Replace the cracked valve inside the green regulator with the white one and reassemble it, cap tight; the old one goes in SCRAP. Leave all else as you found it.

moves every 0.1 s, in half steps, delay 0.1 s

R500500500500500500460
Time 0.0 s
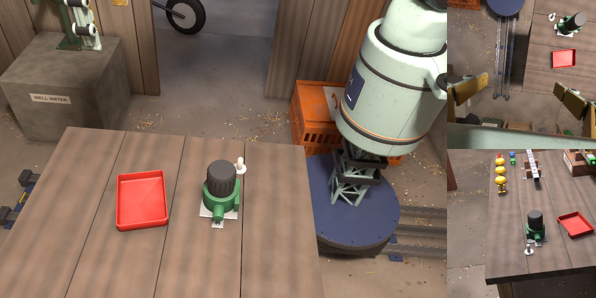C546 R449587420500600500494500400176e547445453

R507502493500504500460
R518506482500508500460
R538512462500516500500
R559520446500524500460
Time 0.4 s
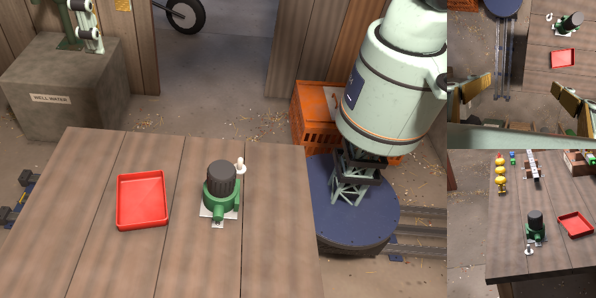C546 R453588417500600500488500401151e549444451

R574524430500530500460
R581524426500532500460
R583524421500532498460
R585526421500534498464
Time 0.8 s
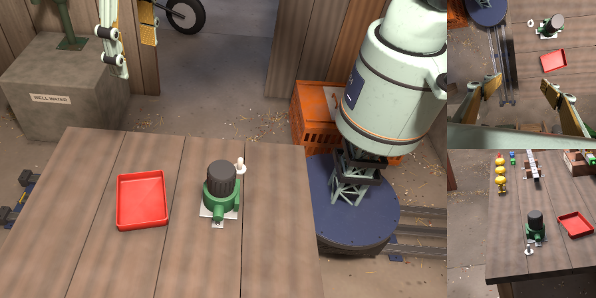C546 R469593402499600501466500406100e557441443

R583528421498534498500
R583526423498534498500
R583526423498534498500
R583526421498534498500
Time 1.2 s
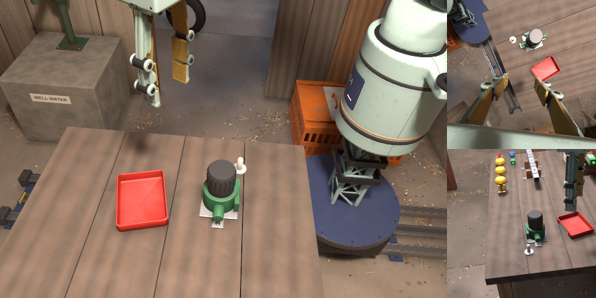C546 R486599386499600501444500417078e564440435

R583528421498534498500
R581534424498534496500
R575544428496536496500
R566554437496536498500
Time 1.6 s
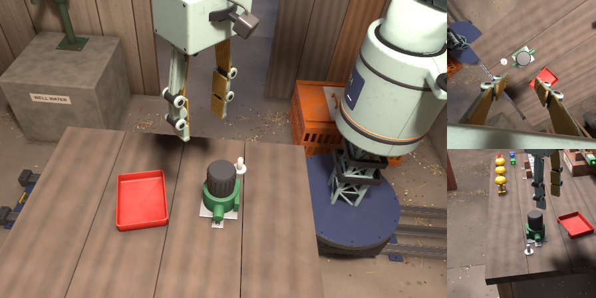C546 R502606371499600501425500434078e569441425

R548554455496532498500
R526550475498522496500
R507532493498512496500
R500514498
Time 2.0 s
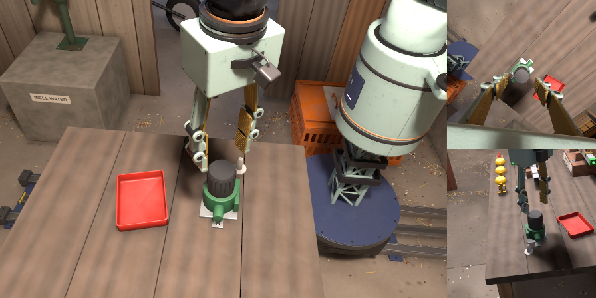C546 R509616364500600501415500448078e569445418

R500502500
R498500500498500500500
hold
hold
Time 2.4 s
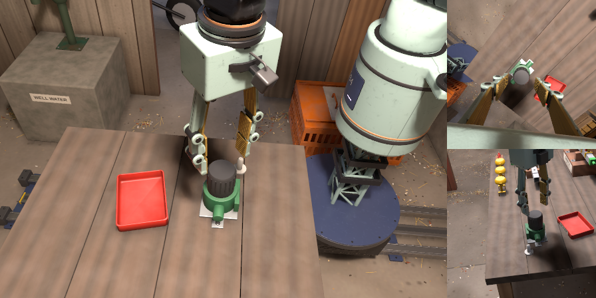C546 R509616364500600500414500448078e568445418

R500508500
R502522500
R502542498
R502556498
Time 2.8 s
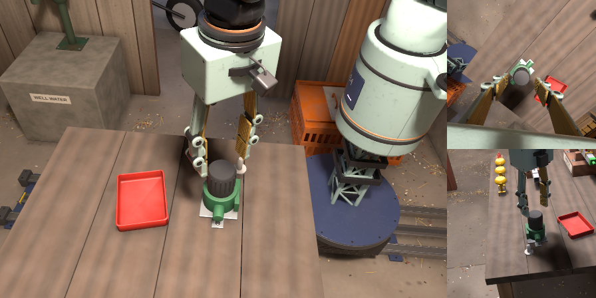C546 R509620364500600500414500448078e566447416

R502554498
R500546498
R500528498
R500512500
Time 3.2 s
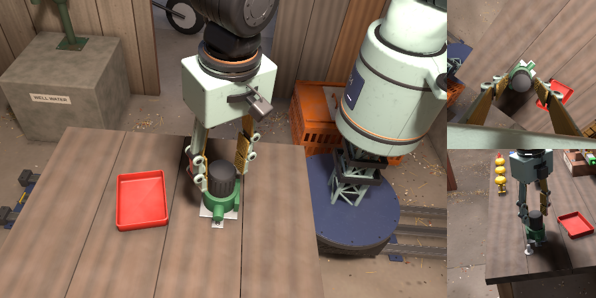C546 R509630364500600500414500448078e562452412

hold
R500498500500500500465
R500500500
hold
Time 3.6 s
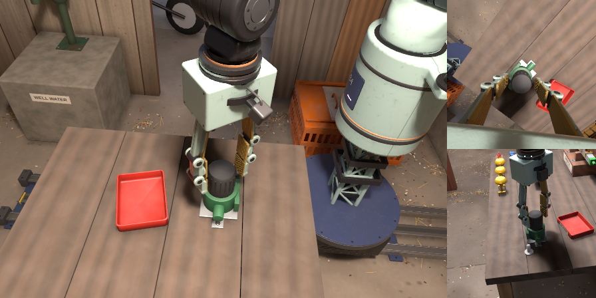C546 R509630364500600500414500448071e562452412

hold
hold
hold
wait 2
R500500500500484500500
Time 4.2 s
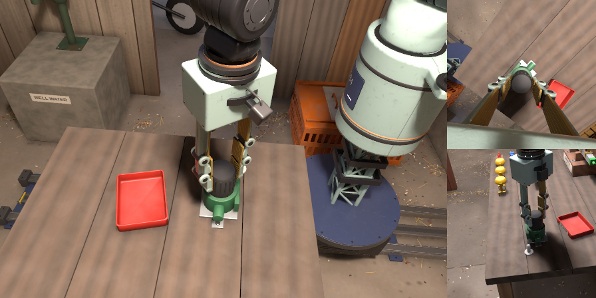C546 R509630364500600500414500448056e562452412

R500498500500466500500
R500498500500442500500
R500498500500424500500
R500498500500416500500
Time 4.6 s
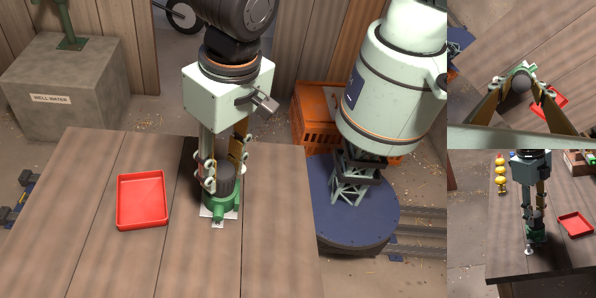C546 R509630364500600500438500421056e562452412

R500496500500414500500
R500496500500414500500
R500496500500414500500
R500496500500414500500
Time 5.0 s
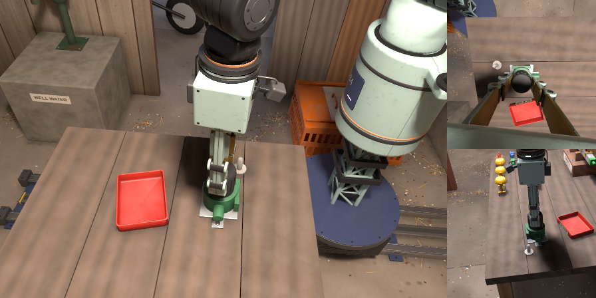C546 R509630364500600500495500400056e562452412

R500496500500416500500
R500496500500416500500
R500496500500416500500
R500496500500414500500
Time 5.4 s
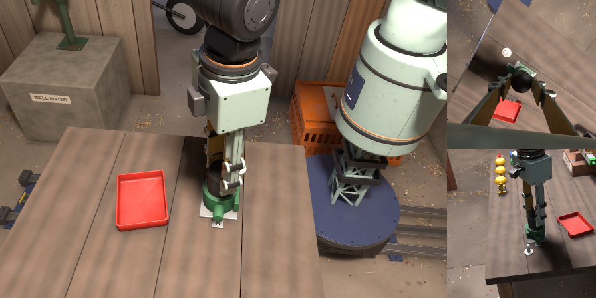C546 R509630364500600500553500415056e562451412

R500496500500414500500
R500496500500414500500
R500496500500416500500
R500496500500416500500
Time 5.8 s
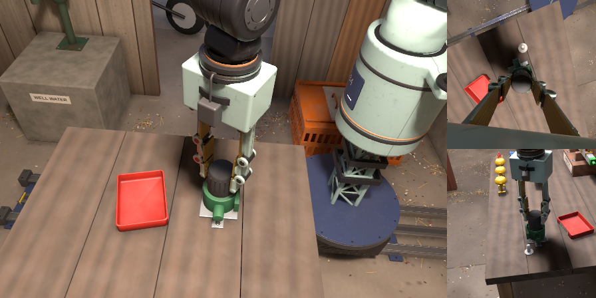C546 R509630364500600500592500461056e563451412

R500496500500416500500
R500496500500414500500
R500496500500414500500
R500496500500414500500
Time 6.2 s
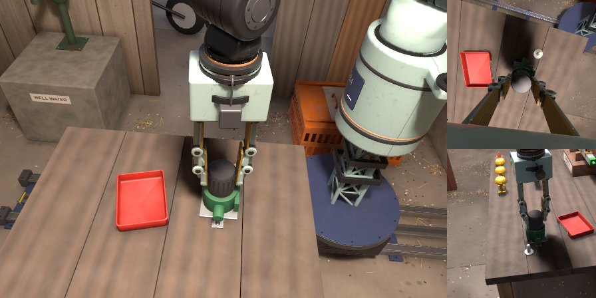C546 R509630364500600500598500521056e563451412

R500496500500416500500
R500496500500416500500
R500496500500416500500
R500496500500414500500
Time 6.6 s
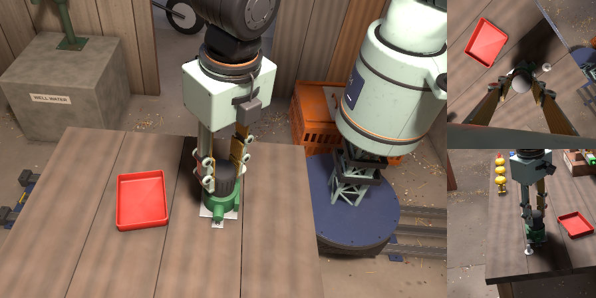C546 R509630364500600500568500573056e563451412

R500496500500414500500
R500496500500414500500
R500496500500416500500
R500496500500416500500
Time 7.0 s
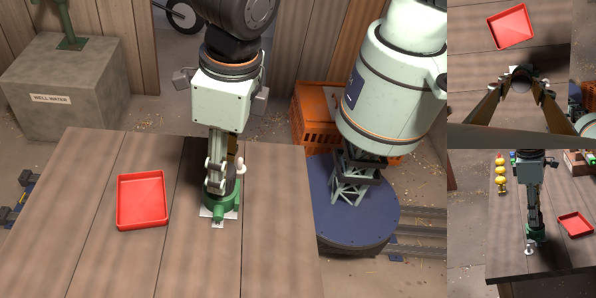C546 R510630364500600500514500599056e563451412

R500496500500416500500
R500496500500414500500
R500496500500420500500
R500496500500448500500
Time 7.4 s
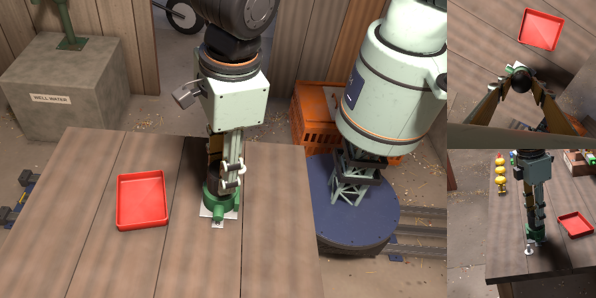C546 R509629364500600500455500590056e563451412

hold
hold
hold
R500500500500500500500
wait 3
R500500500500500500510
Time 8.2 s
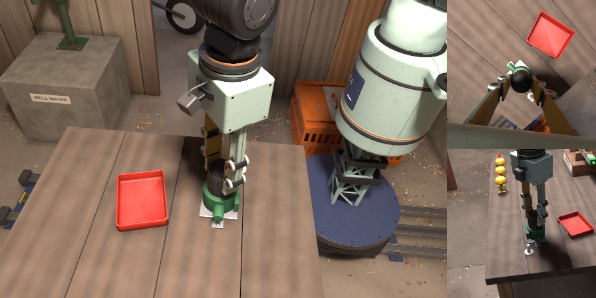C546 R509629364500600500448500585056e563451412

hold
hold
hold
R500500500500512500500
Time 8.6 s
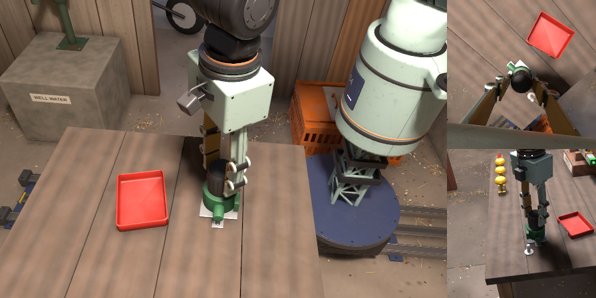C546 R509629364500600500448500585066e563451412

R500498500500540500500
R500498500500566500500
R500498500500578500500
R500500500500582500500
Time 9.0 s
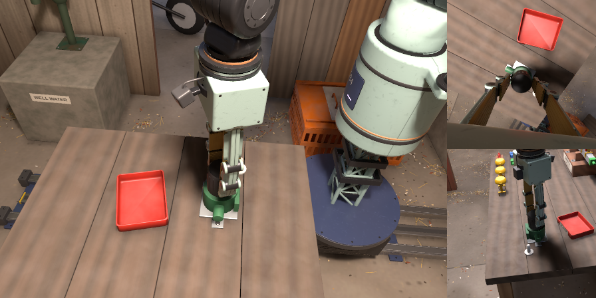C546 R509629364500600500484500599066e563451412

R500500500500586500500
R500502500500586500500
R500502500500586500500
R500502500500586500500
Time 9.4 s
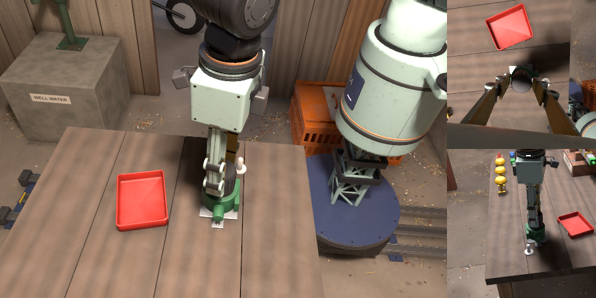C546 R509629364500600500544500590066e563451412

R500500500500586500500
R500500500500586500500
R500500500500588500500
R500500500500586500500
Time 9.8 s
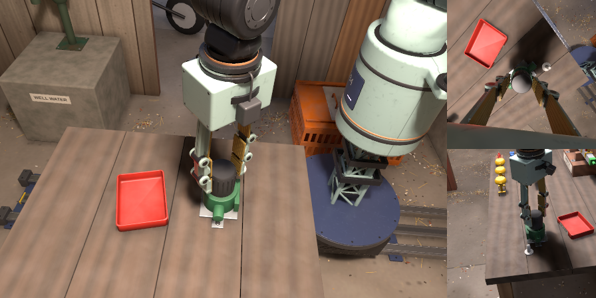C546 R509629364500600500588500547066e563451412

R500500500500586500500
R500500500500586500500
R500500500500586500500
R500500500500586500500
